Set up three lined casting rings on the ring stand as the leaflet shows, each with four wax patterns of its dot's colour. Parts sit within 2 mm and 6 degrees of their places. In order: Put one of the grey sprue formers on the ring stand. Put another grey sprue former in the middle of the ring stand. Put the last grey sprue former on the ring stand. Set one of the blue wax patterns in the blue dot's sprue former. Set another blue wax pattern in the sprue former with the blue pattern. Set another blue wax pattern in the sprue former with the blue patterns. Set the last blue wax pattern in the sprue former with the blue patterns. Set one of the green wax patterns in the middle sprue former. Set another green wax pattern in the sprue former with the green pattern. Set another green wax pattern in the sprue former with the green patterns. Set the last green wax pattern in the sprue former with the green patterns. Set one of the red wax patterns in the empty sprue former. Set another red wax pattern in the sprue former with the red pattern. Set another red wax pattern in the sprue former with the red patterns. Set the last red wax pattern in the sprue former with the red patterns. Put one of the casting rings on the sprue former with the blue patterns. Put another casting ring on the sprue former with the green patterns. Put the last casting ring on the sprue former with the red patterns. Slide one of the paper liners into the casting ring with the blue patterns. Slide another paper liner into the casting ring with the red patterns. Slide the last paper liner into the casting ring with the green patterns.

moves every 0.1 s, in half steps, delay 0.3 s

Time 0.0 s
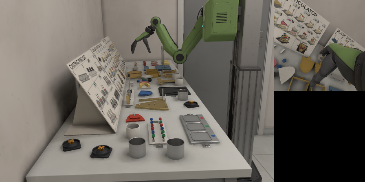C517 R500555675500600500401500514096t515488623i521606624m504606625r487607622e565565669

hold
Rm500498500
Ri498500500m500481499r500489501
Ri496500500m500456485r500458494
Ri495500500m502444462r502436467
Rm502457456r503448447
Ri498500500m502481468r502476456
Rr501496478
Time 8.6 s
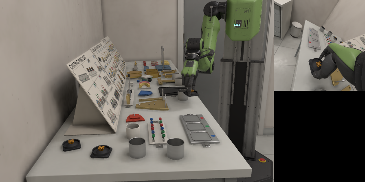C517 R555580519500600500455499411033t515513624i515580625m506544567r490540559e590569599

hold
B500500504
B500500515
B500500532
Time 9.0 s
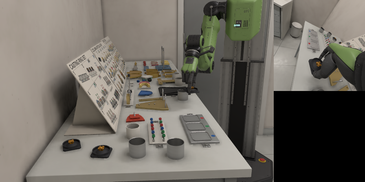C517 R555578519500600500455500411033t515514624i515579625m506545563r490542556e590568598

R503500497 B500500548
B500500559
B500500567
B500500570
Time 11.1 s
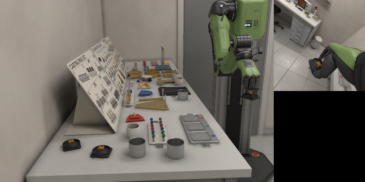C517 R609578489500600500494500400032t514515624i515578625m506545562r490543556e610568575

E345468
E343468
E350470
E367473
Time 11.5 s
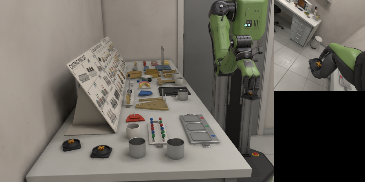C517 R609578489500600500494500400032t514515624i515578625m506545562r490543556e610568575

E393478
E426485
hold
hold
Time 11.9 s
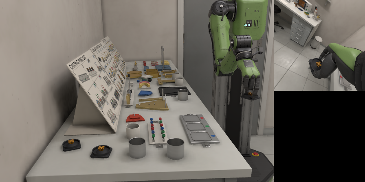C517 R609578489500600500494500400032t514515624i515578625m506545562r490543556e610568575

hold
hold
hold
hold
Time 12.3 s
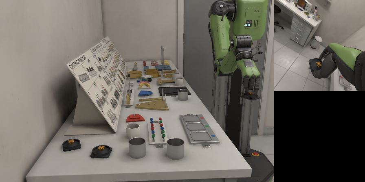C517 R609578489500600500494500400032t514515624i515578625m506545562r490543556e610568575

hold
R476500496501506502500
R451498490502514503500
R425496485502522503500
R410494482502526506500
R400490482502528506500
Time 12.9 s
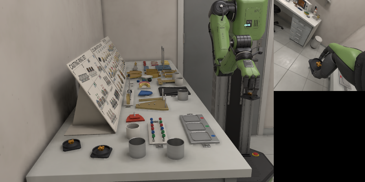C517 R605578488499600500491500400032t514515624i515578625m506545562r490543556e606567574

R397490482501530504500
R395490481500532503500
R394492482500530503500
R395492483497530502500
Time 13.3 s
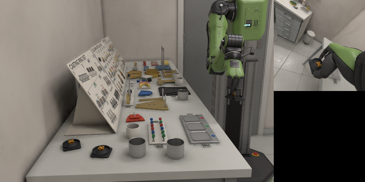C517 R586576484496600503472502404032t514515624i515578625m506545562r490543556e594563570

R395496483496532501500
R395508483494532499500
R402522486494528499500
R433550492496520498500t502510499
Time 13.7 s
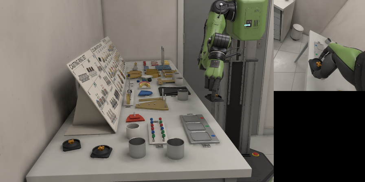C517 R564575480496600503451500413032t514515624i515578625m506545562r490543556e582556567

R468570498
R490568503499502498500
R498550501500498500500
R501526502
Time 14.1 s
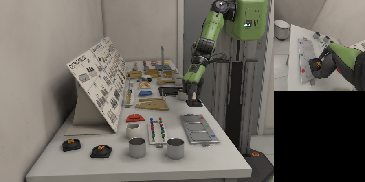C517 R547582477498600501436499423032t515515624i515578625m506545562r490543556e577553567

R501508502
hold
hold
hold
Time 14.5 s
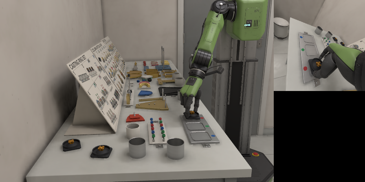C517 R546591477498600501436499423032t516515624i515578625m506545562r490543556e578554568

hold
hold
R502500499
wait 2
Rt500510499
hold
R500502500
R500506500
R500510500499502498500
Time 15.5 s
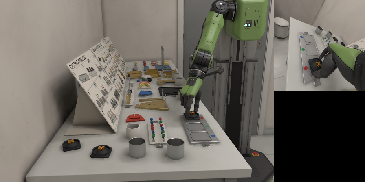C517 R546591477498600501437499423032t515515624i515578625m506545562r490543556e578554568

R500510500
R501506502500500500500
R500504503
R498504504
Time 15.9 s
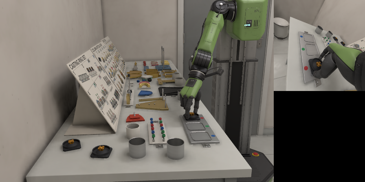C517 R546593477499600500436499423032t515515624i515578625m506545562r490543556e578555568

R495506504
hold
hold
hold
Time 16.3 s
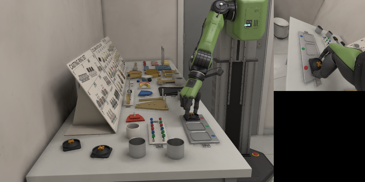C517 R546593478498600500436499423032t515515624i515578625m506545562r490543556e578555568

R500504500
hold
R502504499
hold
hold
